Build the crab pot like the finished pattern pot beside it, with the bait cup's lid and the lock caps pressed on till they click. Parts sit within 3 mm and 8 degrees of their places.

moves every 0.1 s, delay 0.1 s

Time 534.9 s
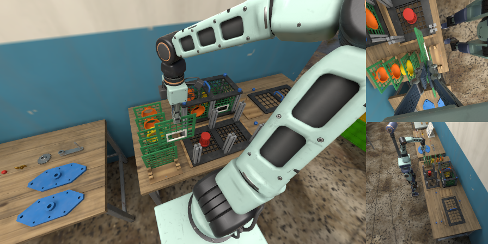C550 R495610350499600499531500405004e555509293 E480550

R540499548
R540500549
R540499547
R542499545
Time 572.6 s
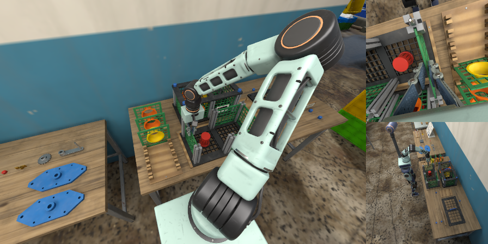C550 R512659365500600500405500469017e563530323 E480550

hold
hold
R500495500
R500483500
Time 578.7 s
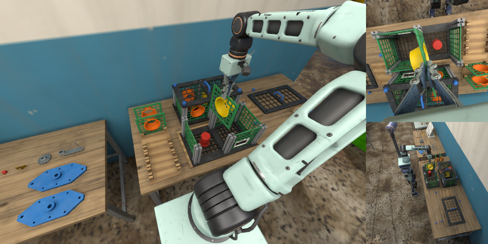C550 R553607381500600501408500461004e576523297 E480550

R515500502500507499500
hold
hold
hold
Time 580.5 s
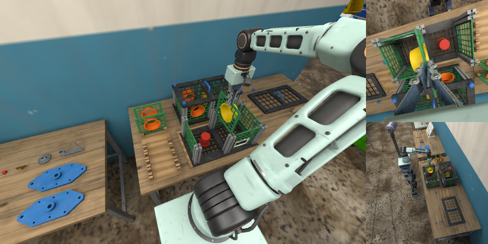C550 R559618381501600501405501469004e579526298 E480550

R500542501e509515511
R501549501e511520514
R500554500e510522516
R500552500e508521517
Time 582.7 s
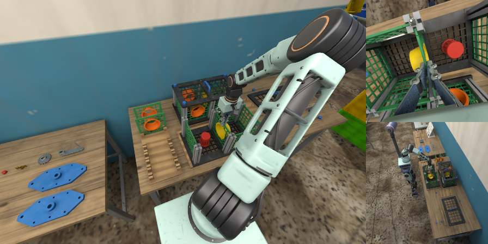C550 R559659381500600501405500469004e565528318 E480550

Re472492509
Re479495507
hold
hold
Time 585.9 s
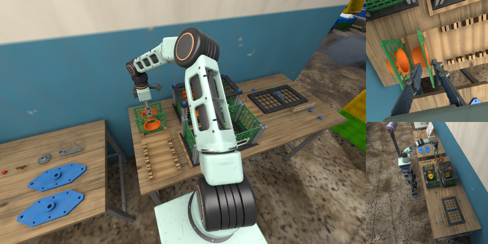C550 R451651397500600500531500405030e510542344 E480550

R500519501
R500517500
R500513500
R500509500
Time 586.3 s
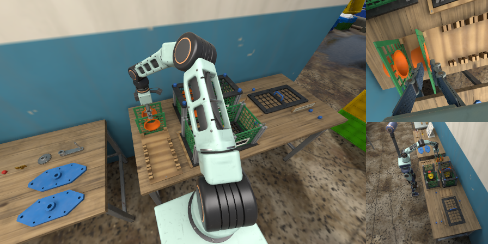C550 R451658397500600500530500405020e509546346 E480550

R500504500
R500501500
hold
R500500500500500500480
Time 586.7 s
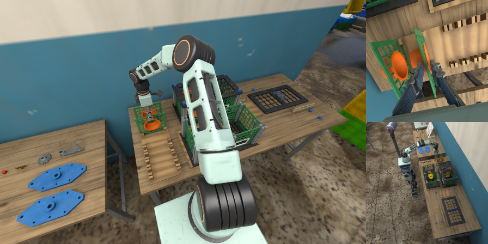C550 R451660397500600500530500405020e508547346 E480550

hold
hold
hold
hold
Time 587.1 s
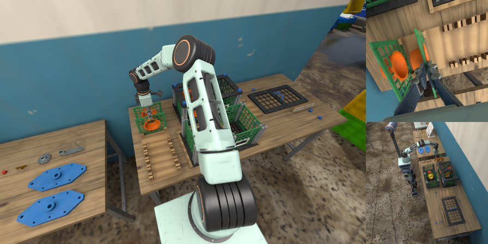C550 R451660397500600500530500405005e508547346 E480550

hold
hold
hold
R500485500
R500469500e508485493
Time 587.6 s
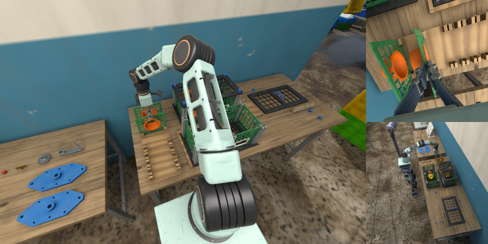C550 R451660397500600500530500405004e508547346 E480550

R502451500
R505442498
R509438495
R516440492
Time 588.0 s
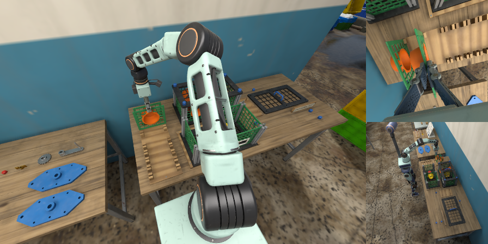C550 R452641397500600500530500405004e512537341 E480550

R525443487
R534449483
R542458479
R549468476e531470461
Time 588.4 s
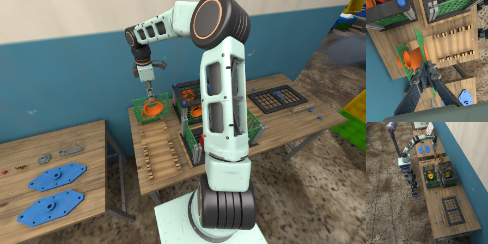C550 R463616391500600501530501405004e520522329 E480550

R554478473e530472457
R557487471
R559494471
R558499472500500500500
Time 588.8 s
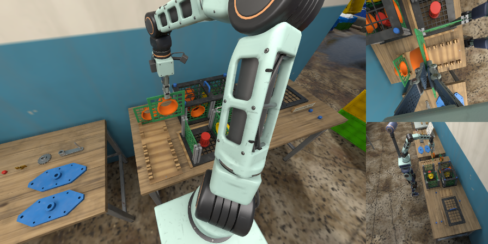C550 R485606379500600501530501405004e532509309 E480550

R559502471
R558502470
R558501471
R557501472
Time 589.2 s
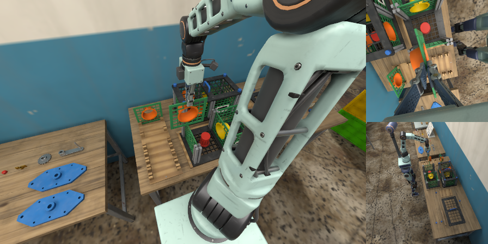C550 R511606366499600502530502405004e531501287 E480550

R557502471
R554501473
R543500478
R529500485
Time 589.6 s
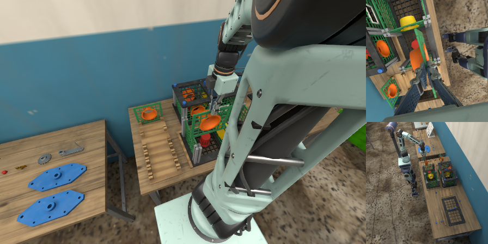C550 R535607354499600502530502405004e521499275 E480550

R515501493
hold
hold
hold
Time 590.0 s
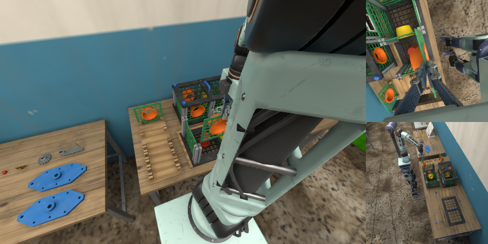C550 R543607349500600501530501405004e520499273 E480550

R500506501500499500500
R502513501
R501519501
R500520500
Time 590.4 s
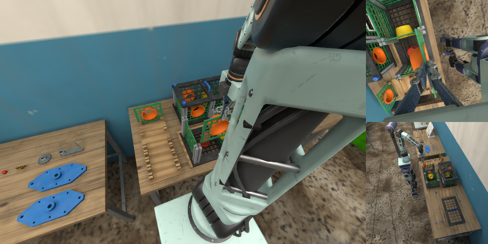C550 R544610350500600501531501405004e522499275 E480550

R500518499
R500513500
R500507500
hold
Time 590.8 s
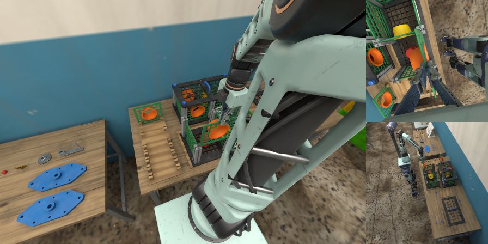C550 R544618350500600501531501405004e527499278 E480550

hold
R500513500
R500529500
R500542500
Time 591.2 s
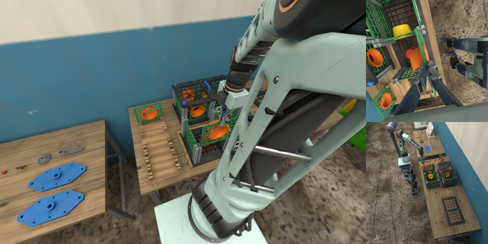C550 R544620350500600501531501405004e529500279 E480550

R500549500e538513530
R499553500
R499551500
R499544500
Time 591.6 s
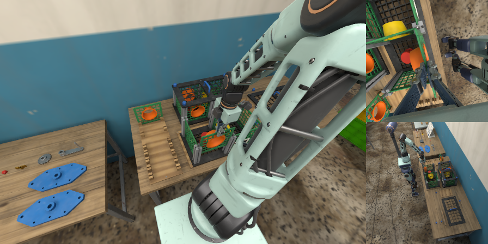C550 R543641350500600501531501405004e544505292 E480550

R500535500
R500523500
R500513500
R500505500
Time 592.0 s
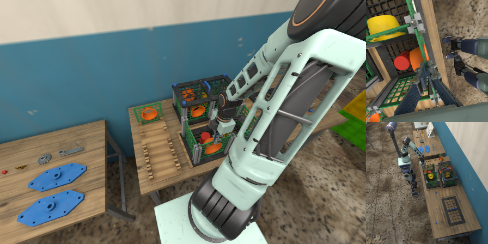C550 R543657350500600501531501405004e551512305 E480550

hold
hold
R500501500499500500524
hold
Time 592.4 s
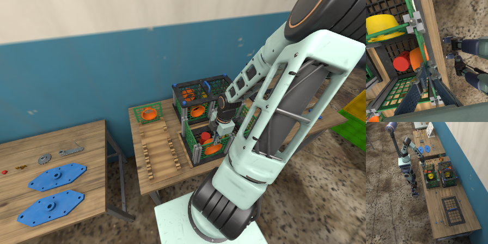C550 R543659350500600501531501405004e551513306 E480550

hold
hold
hold
hold
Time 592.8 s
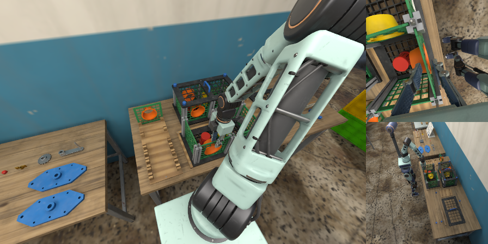C550 R543659350500600500531500405030e551513306 E480550

R500492500
R499479500
R494465504
R485454510
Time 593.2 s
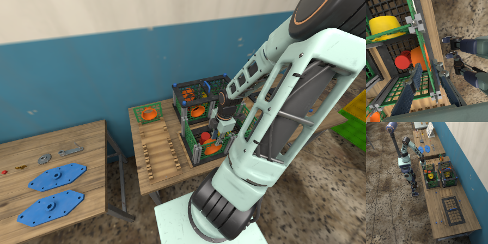C550 R543653350500600500531500405030e550511303 E480550

R472458519500500500500
R459475528
R451491535
R447502538
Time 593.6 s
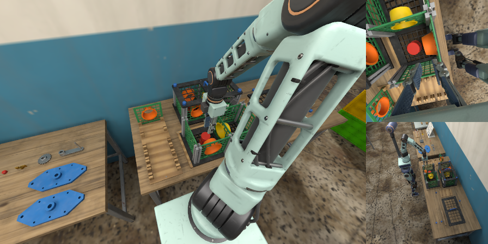C550 R529638360500600500531500405030e542506297 E480550

R448507536
R448508536
R449508536
R449509535
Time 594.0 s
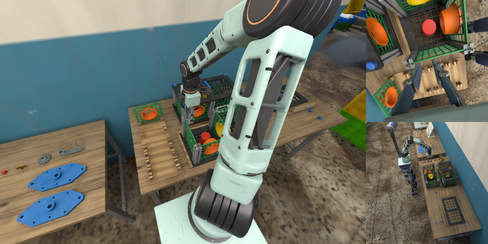C550 R506641376500600499531499405030e538513314 E480550

R447509536
R448508536
R448508536e474531533
R449508536e472534530
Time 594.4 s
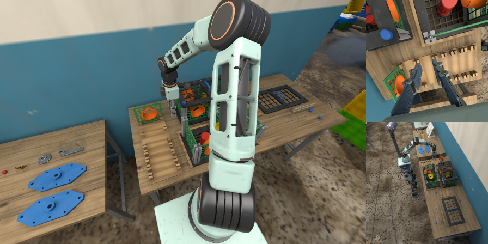C550 R483644392500600499531499405030e528525331 E480550

R448508536
R448509536
R450508535
R451508535
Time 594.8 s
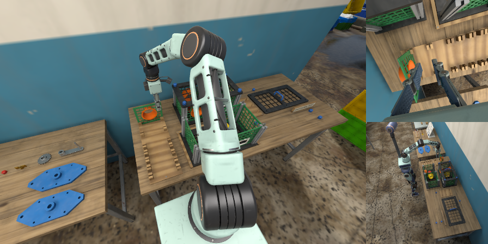C550 R461648408500600499531499405030e514541344 E480550

R457507531
R467505524
R480503515
R492501507
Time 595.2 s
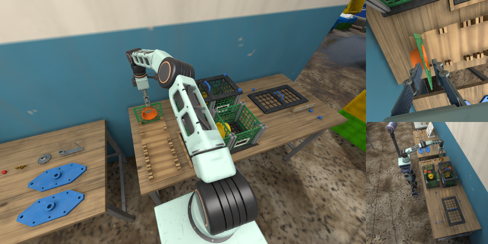C550 R445651420500600499531499405030e496562350 E480550

hold
hold
hold
R500507501500500500490
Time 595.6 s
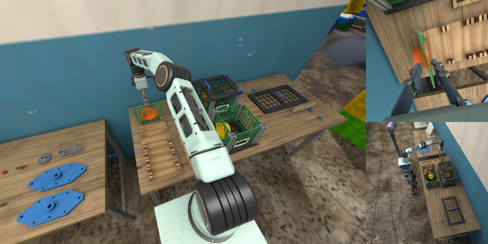C550 R443651421499600500531500405030e493566350 E480550

R500515501
R500519500
R500518500
R500513500
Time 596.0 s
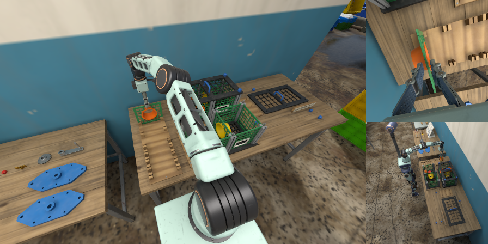C550 R443657421499600500531500405020e493568351 E480550

R500509500
R500505500
hold
hold
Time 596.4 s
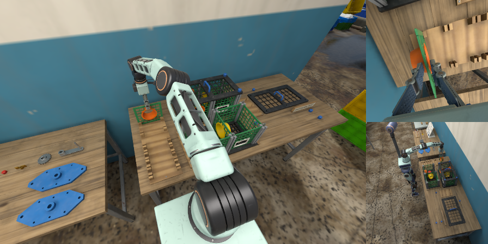C550 R443660421499600500531500405020e492570351 E480550

R500499500500500500480
hold
hold
hold
hold
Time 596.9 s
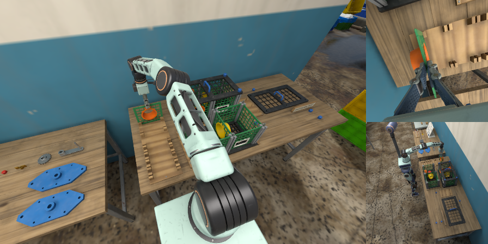C550 R444660421500600500531500405005e492570351 E480550

hold
hold
hold
R500485500
R500469500
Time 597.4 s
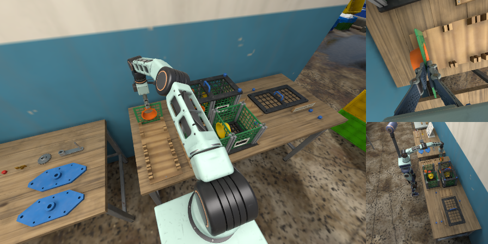C550 R444660421500600499531500405004e492570351 E480550

R502452500501503500500
R506442499501507500500
R516439495500517500500
R526444492499527500500
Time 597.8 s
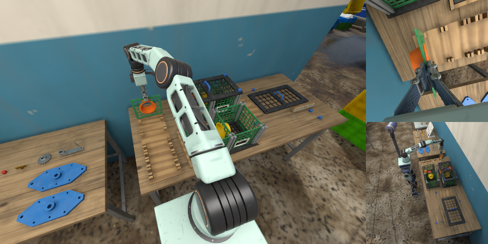C550 R445641421500600501526501403004e494560348 E480550

R534456491499534500500e527461489
R537470490499539500500
R539479489499542500500
R539482489500542500500
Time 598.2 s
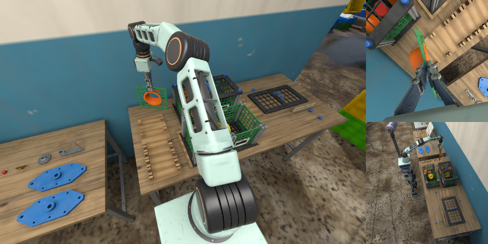C550 R458622417500600501477501403004e505542343 E480550

R540483489500542499500
R540482489499543500500
R539483490499542500500
R539483490499542499500
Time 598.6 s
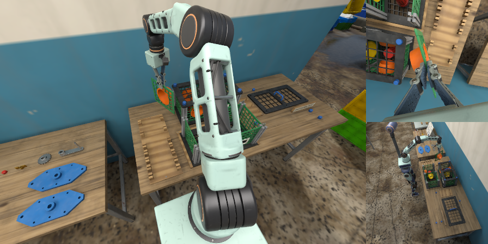C550 R475614412499600501423500436004e514528334 E480550

R539483490500542499500
R539483489500541500500
R540482489500542500500
R539482490499542499500
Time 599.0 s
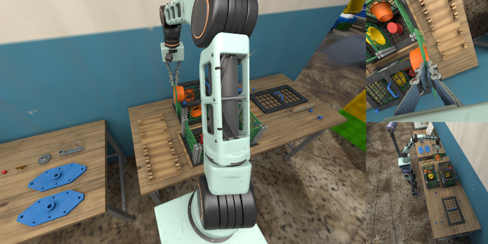C550 R493607407500600501400500495004e518519324 E480550

R538483490499542499500
R539483490500542500500
R539483489500541500500e510490485
R539486489499541499500
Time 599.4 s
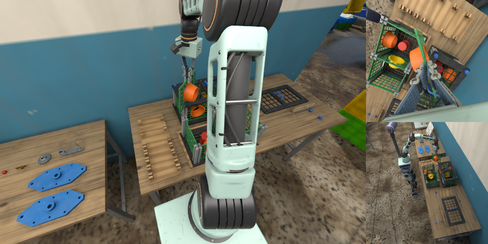C550 R510599402500600500417500556004e521513316 E480550

R536501490499539499500
R530516492500534500500
R520525495500521499500
R509526498500509499500
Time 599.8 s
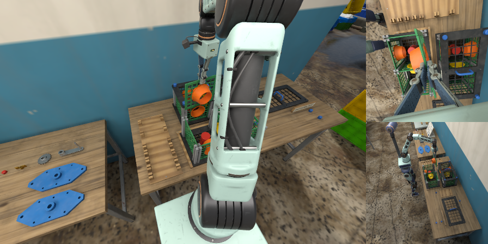C550 R525599398500600499462500592004e524510312 E480550

R501517500
hold
hold
hold
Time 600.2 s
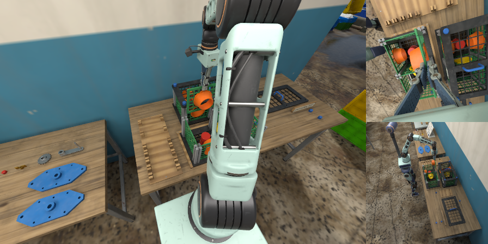C550 R527607397500600499470501595004e525511313 E480550

R500507501
R501514501500500501500
R501519501
R501520500
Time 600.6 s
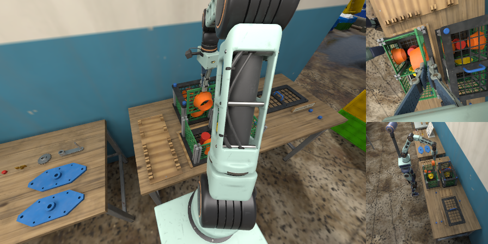C550 R528610397500600499469500595004e525512314 E480550

R500518499
R500513500
R500508500
hold
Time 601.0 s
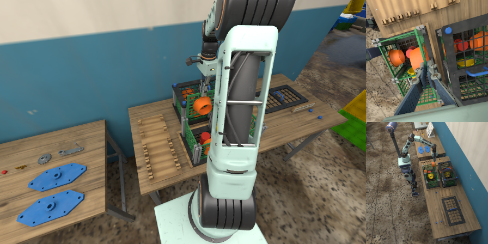C550 R528617397499600500469500595004e525513317 E480550

hold
hold
R500513500
R500528500500500499500
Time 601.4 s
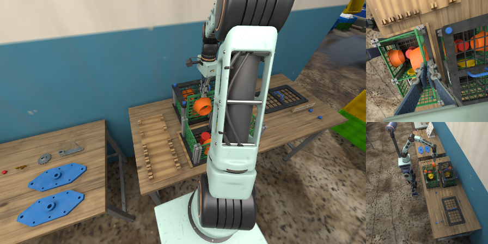C550 R528618397499600499469500595004e525513317 E480550

R500542500
R500549499
R500553500
R500552500e503519522
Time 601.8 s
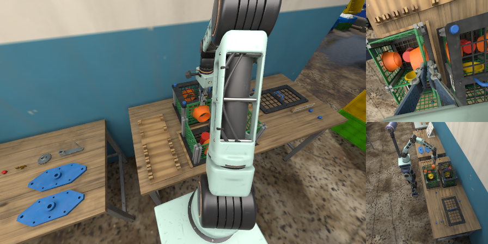C550 R527635397500600499469501595004e525518324 E480550

R500546499501500499500e504518520
R500534500e502514515
R501522500e500511510
R501513500500500500500e500507506
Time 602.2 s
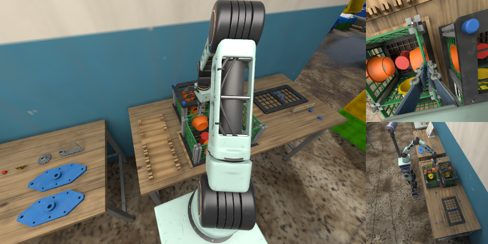C550 R527655397500600500469500595004e526526332 E480550

R501506499e499503503
hold
hold
hold
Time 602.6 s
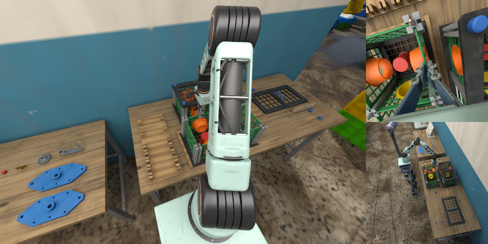C550 R527659397500600500469500595004e526528334 E480550

R500501500500500500524
hold
hold
hold
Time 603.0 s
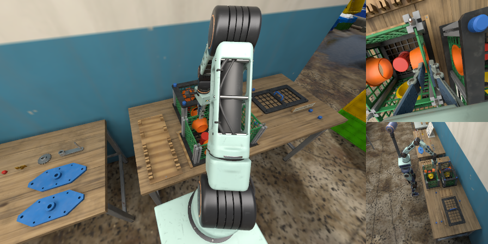C550 R527659397500600500469500595020e526528334 E480550

hold
hold
R500497500
R501487500
R503475501500498500510
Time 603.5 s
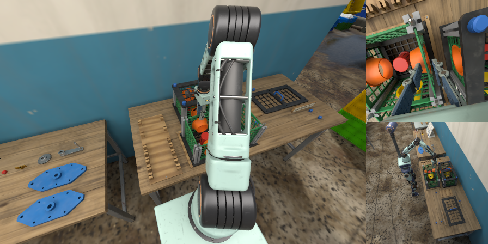C550 R527658397500600500469500595030e526528334 E480550

R513463505500491500500
R526460510499483500500
R541471516499474500500
R551487520500466500500
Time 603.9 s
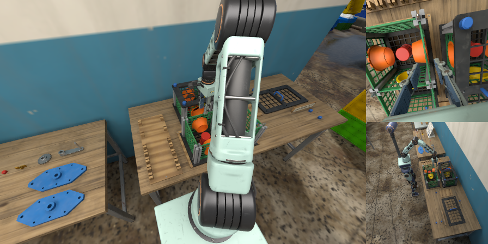C550 R533644399500600500457500590040e530522328 E480550

R556497522500463500500
R556500522500463500500
R556501522500462500500
R556501521500462500500
